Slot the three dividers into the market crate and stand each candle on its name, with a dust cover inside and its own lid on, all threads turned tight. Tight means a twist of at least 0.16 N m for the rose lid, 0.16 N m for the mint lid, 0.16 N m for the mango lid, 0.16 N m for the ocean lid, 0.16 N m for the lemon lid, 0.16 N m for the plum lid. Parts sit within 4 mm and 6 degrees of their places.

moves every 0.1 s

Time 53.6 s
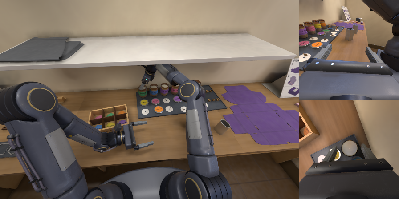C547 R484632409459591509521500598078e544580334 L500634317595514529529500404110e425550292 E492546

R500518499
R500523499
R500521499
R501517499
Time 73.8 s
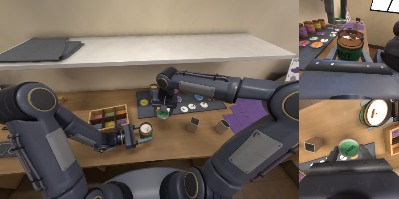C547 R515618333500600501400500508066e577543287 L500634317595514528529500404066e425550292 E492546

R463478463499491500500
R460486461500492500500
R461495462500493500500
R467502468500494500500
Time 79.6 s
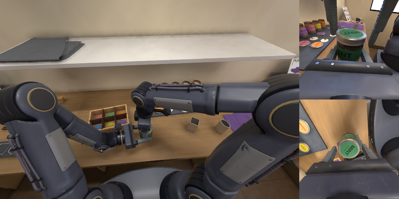C547 R495623315500600500495500400082e558535279 L500634317595514529529500404066e425550292 E492546

R500499499500482499500
R500498499501471495500
R500498500503464488500
R501499500508465478500
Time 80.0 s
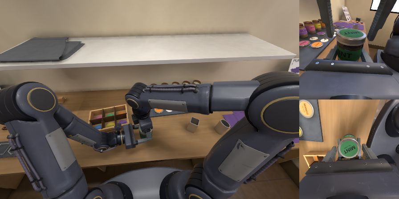C547 R495622316512599505538501408082e555535281 L500634317595514528529500404066e425550292 E492546

R502500500514472471500
R501500500515481474500
R500499500512488482460
R501499500507494491460
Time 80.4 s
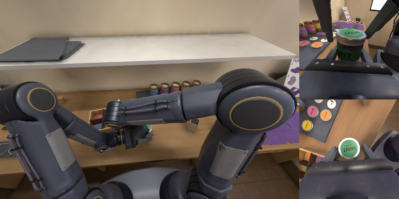C547 R496622316538587530561500421082e542536283 L500634317595514528529500404066e426550292 E492546

R502499499503498497460
R501500499500500499460
R501500499499500500460
R501500499500500500490
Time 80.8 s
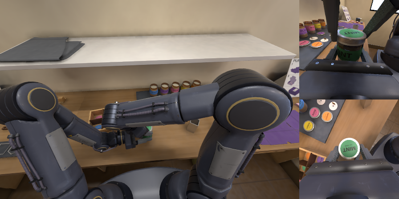C547 R496622316539587531562500421067e540536283 L500634317595514528529499404066e426550292 E492546

R501499499500500500490 L501499499501500501522
R501499499500500500490
L500499499
hold
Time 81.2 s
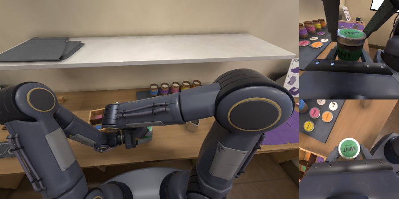C547 R496622316539587531562501421067e541536282 L500634317595514528529500404070e426550292 E492546

hold
R500499499
R501497500499500500500 L501500499500500500522
R504486503495498500500
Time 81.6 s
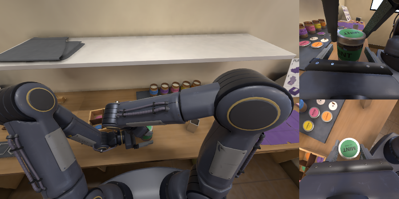C547 R496622316539587530562499422067e541536283 L500634317595514528529500404109e426550292 E492546

R506473507490496500500
R500461512484493500500
R491455517481491500500
R481459527484490501500
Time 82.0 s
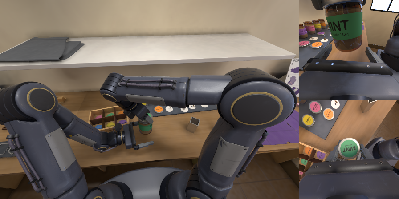C547 R494605323537592512570481431067e544536285 L500634317595514529529500404110e425550292 E492546

R473470536490490502500e478512528
R467488541498490503500
R463501543505490504500
R460510542510489504500 L500499499
